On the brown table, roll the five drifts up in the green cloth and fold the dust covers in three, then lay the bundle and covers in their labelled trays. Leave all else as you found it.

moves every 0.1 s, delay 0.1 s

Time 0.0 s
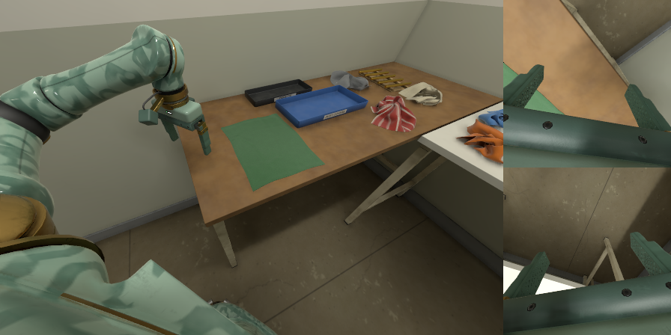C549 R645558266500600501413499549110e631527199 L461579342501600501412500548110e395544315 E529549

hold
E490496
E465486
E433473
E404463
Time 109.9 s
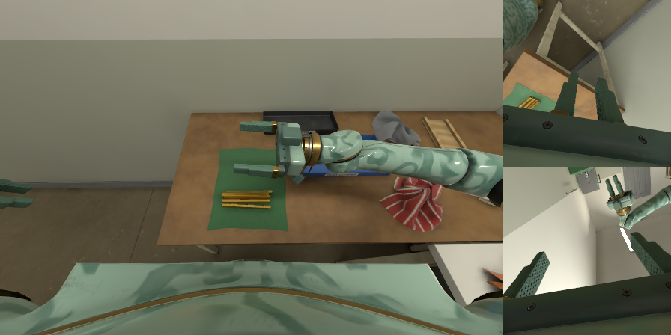C558 R494569311401498510490492401110e617565282 L385582286516595526445487582024e372550203 E500558

R493532518488518484500e487507510
R498535511487514481500e487503511
R501538503488511479500e487501510
R505539494489508477500e487500510
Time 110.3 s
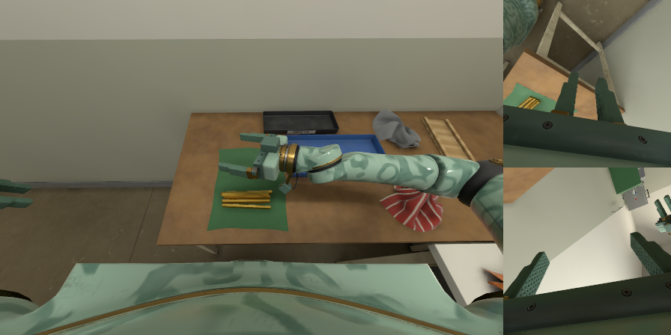C558 R490585318409524534461482410110e611569286 L385582286516595526445487583024e372549203 E500558

R509539486489504475500e487500510
R512538481490500474500e487501510
R515535477491497473500e486500510
R518530473492494474500e487499510
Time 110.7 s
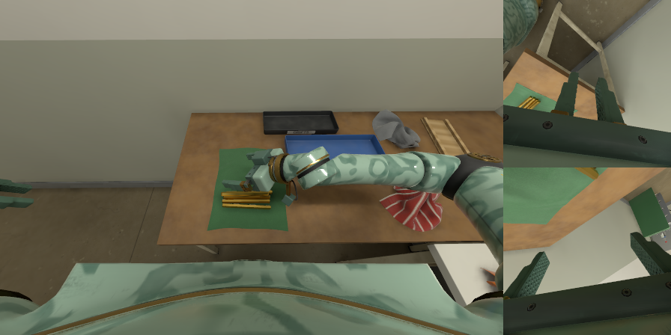C558 R493603314427560533449484416110e605570290 L385582286516595526445486582024e372550203 E500558

R521525471493492475500e488499509
R522521472494490476500e488499509
R523516474495488477500e487499508
R523511475496487479500e488499507
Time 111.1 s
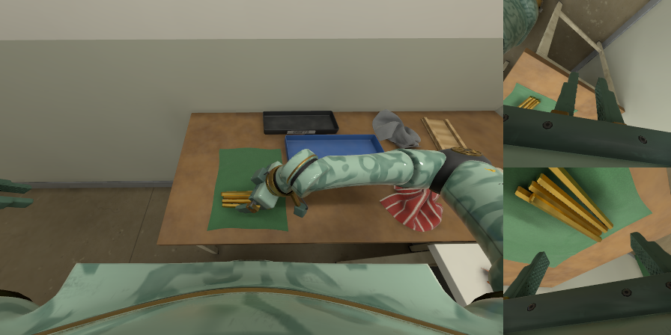C558 R502614301452586518455494411110e600570294 L385582286516595526445487582024e372549203 E500558

R522507478496486481500e489499507
R521505481497487483500e490499506
R519503484497487485500e490498505
R517501487498487487500e491498505
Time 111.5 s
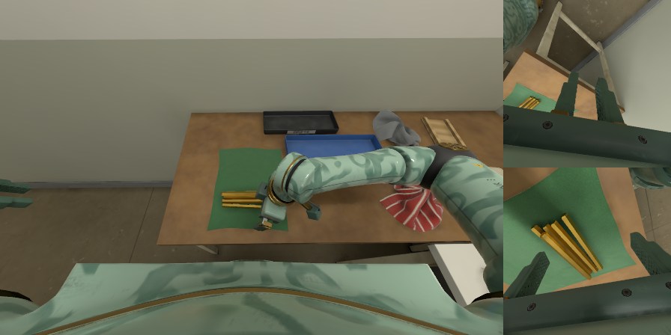C558 R511618291477597506473500404110e596569296 L385582286516595526445487583024e372549203 E500558

R515500490499489489500e492499504
R512499492499490490500e493500504
R510499494499492492500e494499503
R508499496499494494500e496499502
